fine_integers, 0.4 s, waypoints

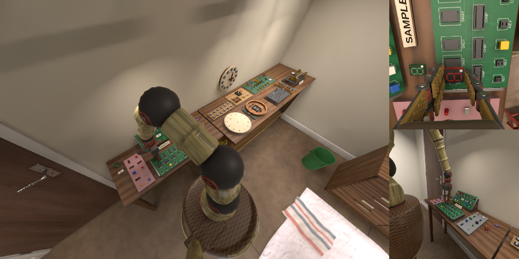R 511 98 82, 0 1 -100, -100 2 0, 35. Base. Camera 34 145 959, 45 -38 -81, -64 -77 0
51075,9816,8212,-21991,22358,82,3451,0,0,0

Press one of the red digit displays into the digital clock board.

51361,8414,7235,-22008,22433,-51,2487,3,-17,-1
